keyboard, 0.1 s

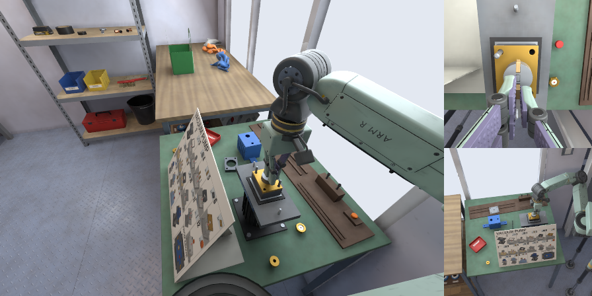R 129 357 299, 0 100 0, 97 0 25, 4. Base. Head 0 42. Camera 585, 0 67 74, 100 0 0

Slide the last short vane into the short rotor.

> a1 f2 w1 x4
